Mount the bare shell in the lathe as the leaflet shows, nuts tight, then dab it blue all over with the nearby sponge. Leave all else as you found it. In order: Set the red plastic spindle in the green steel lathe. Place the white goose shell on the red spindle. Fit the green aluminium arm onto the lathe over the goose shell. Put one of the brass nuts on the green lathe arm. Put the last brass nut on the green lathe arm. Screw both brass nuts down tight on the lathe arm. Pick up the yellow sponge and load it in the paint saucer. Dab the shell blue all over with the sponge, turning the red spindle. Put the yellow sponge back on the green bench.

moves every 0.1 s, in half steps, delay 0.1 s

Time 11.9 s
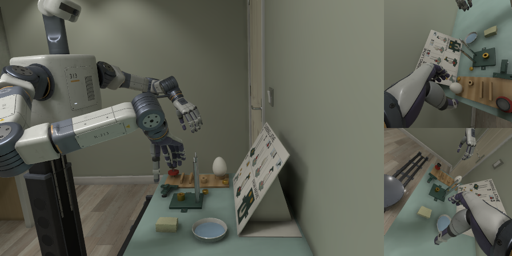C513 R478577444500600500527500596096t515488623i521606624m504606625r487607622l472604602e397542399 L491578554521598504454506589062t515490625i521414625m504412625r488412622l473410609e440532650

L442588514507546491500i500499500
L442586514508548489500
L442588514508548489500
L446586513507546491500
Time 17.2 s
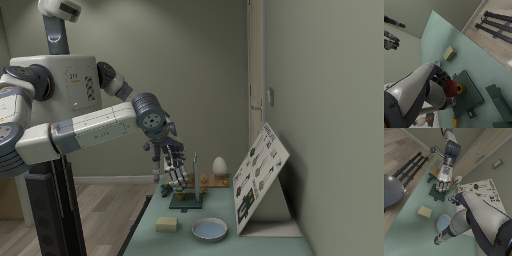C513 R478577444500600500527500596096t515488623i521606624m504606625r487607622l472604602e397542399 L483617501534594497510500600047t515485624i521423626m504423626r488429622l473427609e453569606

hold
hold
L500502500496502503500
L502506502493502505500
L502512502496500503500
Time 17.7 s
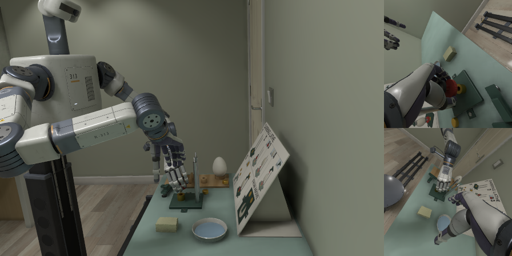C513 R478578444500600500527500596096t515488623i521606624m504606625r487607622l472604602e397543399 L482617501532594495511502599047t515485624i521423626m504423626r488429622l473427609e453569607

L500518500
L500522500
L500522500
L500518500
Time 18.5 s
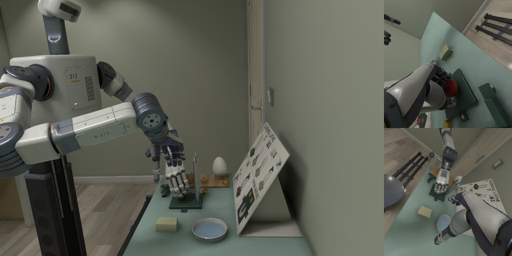C513 R478577444500600500527500596096t515488623i521606624m504606625r487607622l472604602e397542399 L483624501532595494510503599047t515485624i521423626m504423626r488429622l473427609e451571607

hold
hold
hold
L498502500
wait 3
Lt500496500i500503500m500502500
Lt501500500i500501500m500501500
Lt500502500i500498500m500498500r500498500l500498500
Lt500504500i500496500m500495500r500495500l500495500
Lt500510500i500488500m500489500r500484500l500486500
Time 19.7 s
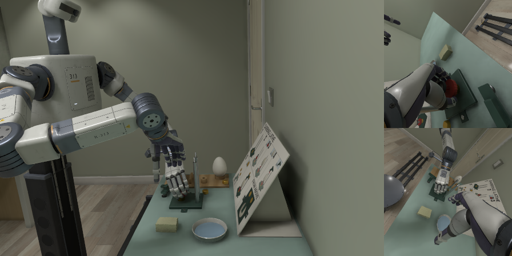C513 R478577444500600500527500596096t515488623i521606624m504606625r487607622l472604602e397543399 L482624501532595494510503599050t515487624i521422626m504422626r488428622l473426609e451571607

Lt500513500i500485499m500486499r500484501l500480498
Li500489499r500485500l500485498
Lt500505500m500495500r500491499
Li500499500
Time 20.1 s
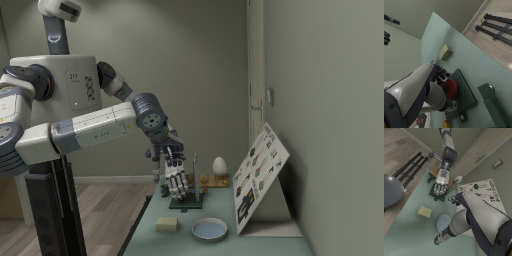C513 R478577444500600500527500596096t515488623i521606624m504606625r487607622l472604602e397543399 L482625501531595494510503599077t515499624i521408625m504408625r488410622l472406607e451571607

hold
hold
hold
L500488500
L500470500
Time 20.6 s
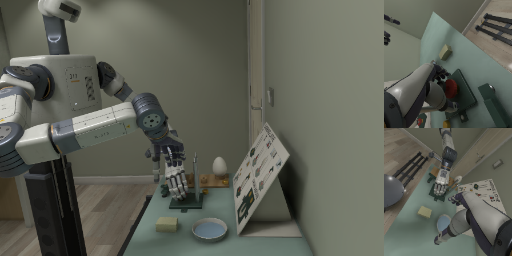C513 R478577444500600500527500596096t515488623i521606624m504606625r487607622l472604602e397543399 L482624501531595494511503599078t515500624i521407625m504407626r488406621l472406607e451571607

L502456500
L502450500
L497444508500500502500
L489440521499502504500
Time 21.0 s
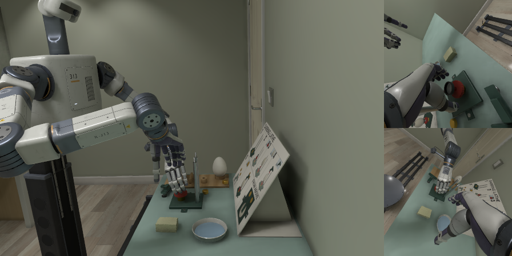C513 R478577444500600500527500596096t515488623i521606624m504606625r487607622l472604602e397543399 L482614501531595493511504599078t515500624i521407625m504407626r488406621l472406607e454568608

L480446542501504504500
L467464568501504504500
L464480588501504504500
L471486595503504504500
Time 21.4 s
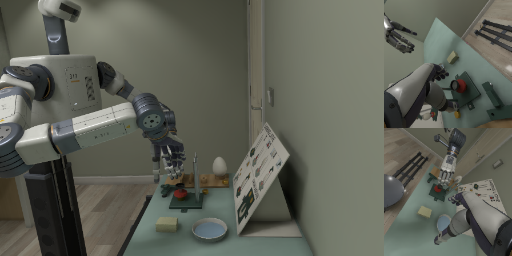C513 R478578444500600500527500596096t515488623i521606624m504606625r487607622l472604602e397543399 L477605513529596493513503599078t515500624i521407625m504407626r488406621l472406607e452561622

L500486589503504506500
L538486578503504506500
L570488562503502506500t500499500
L589490546501502506500
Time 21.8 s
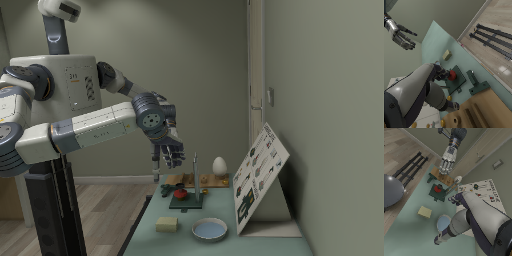C513 R478577444500600500527500596096t515488623i521606624m504606625r487607622l472604602e397543399 L480602531525597494516502599078t515500624i521407625m504407626r488406621l472406607e449549635

L596492535501504504500
L596492535501504504500
L596492533501504504500
L594492533503502504500
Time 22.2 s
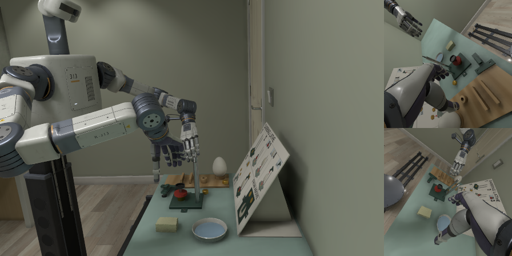C513 R478577444500600500527500596096t515488623i521606624m504606625r487607622l472604602e397542399 L500600540521598495518502598077t515499624i521407625m504407626r488406621l472406607e454547632

L594492533504502503500
L592494533502504502500
L573506526
L546524516502500502500
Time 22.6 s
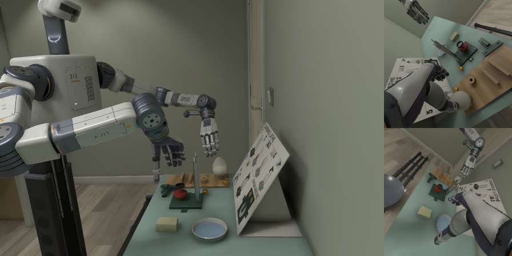C513 R478577444500600500527500596096t515488623i521606624m504606625r487607622l472604602e397542399 L521598547518598495521501598077t515499624i521407625m504407626r488406621l472406607e460547625

L521528509
L506514503e503498496
L500504500
hold
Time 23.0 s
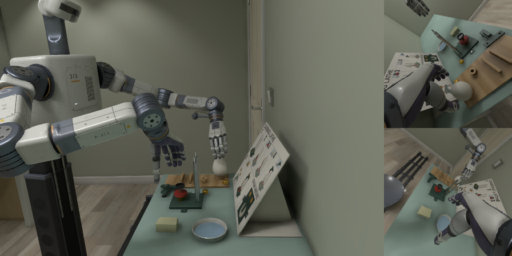C513 R478577444500600500527500596096t515488623i521606624m504606625r487607622l472604602e397542399 L525602548517598496521500598077t515499624i521407625m504407626r488406621l472406607e461547622

hold
L502526502
L502552502
L500564500
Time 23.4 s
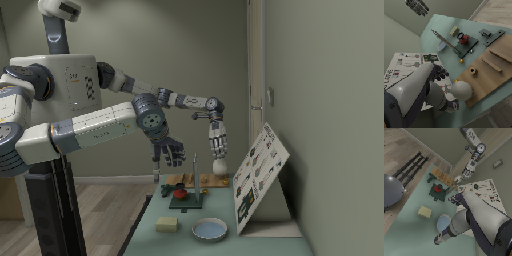C513 R478577444500600500527500596096t515488623i521606624m504606625r487607622l472604602e397542399 L525607549517598496521500598077t515499624i521407625m504407626r488406621l472406607e461549621

L500562500
L500550500
L500538502
L500520500
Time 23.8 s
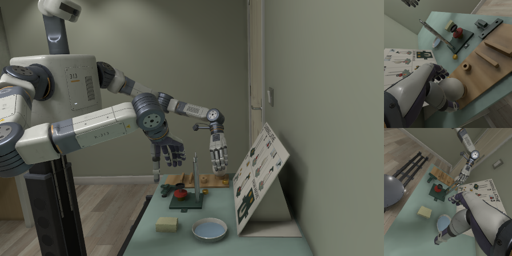C513 R478578444500600500527500596096t515488623i521606624m504606625r487607622l472604602e397542399 L525619549517598496521500598077t515499624i521407625m504407626r488406621l472406607e460554618

hold
hold
Lt500494500i500506500m500506500r500507500l500505502
Lm500510500r500511500l500510502
Lt500494500i500506500m500505500r500506500l500504501
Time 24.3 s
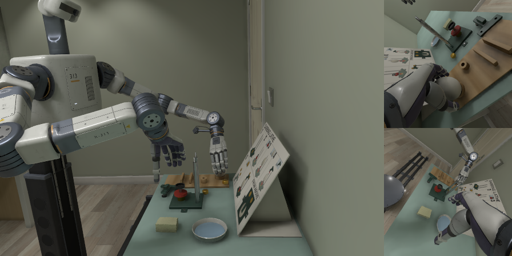C513 R478577444500600500527500596096t515488623i521606624m504606625r487607622l472604602e397542399 L525620549517598496521500598071t515496624i521410625m504411626r488410621l472408608e460554617

Lt500495500i500506500m500505500r500504500l500504500
Lt500499500i500501500m500500499r500502500
Lt500495500i500502500m500503499
Lt501493500i500503500r500505500l500505500
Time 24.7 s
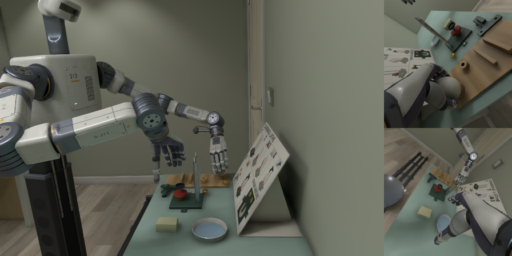C513 R478577444500600500527500596096t515488623i521606624m504606625r487607622l472604602e397542399 L525620549517598496521500598062t515492624i521415625m504416625r488417621l472415609e460554617

Lt501492500i500504500m500503500r500505500
L500496500t500493500i500504500m500504500l500504500
L500482500i500504500m500505500r500503500
L496468497l500501500
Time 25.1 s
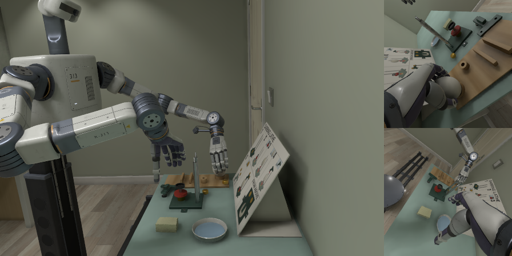C513 R478578444500600500527500596096t515488623i521606624m504606625r487607622l472604602e397542399 L525620549517598496521500598059t515490624i521416625m504416625r488421621l472420609e460554618

L479466491500502500500
L458472484500504500500e492486527
L433482477500506500500e485488534
L413484468500508500500
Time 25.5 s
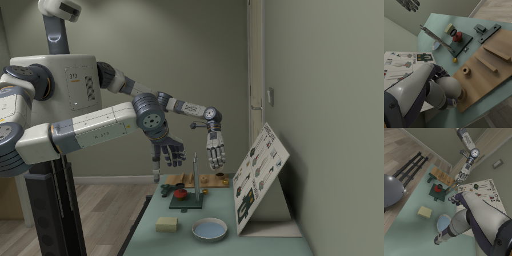C513 R478578444500600500527500596096t515488623i521606624m504606625r487607622l472604602e397543399 L519613546517598496522500597058t515490624i521417625m504417625r488423621l472420609e458551624

L406488467500508500500
L406488467500508500500
L406486465500508502500
L408486465500508502500
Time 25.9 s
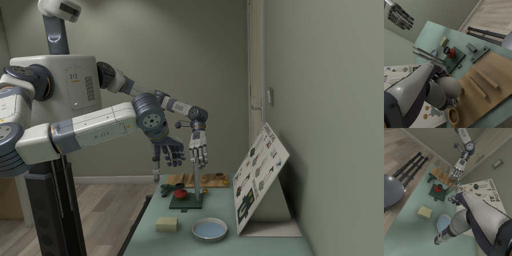C513 R478577444500600500527500596096t515488623i521606624m504606625r487607622l472604602e397543399 L498610539518598495528500596058t515490624i521417625m504417625r488423621l472420609e453551630

L408486463500508502500
L411484458500508500500
L429480442500510500500
L452476425500512502500
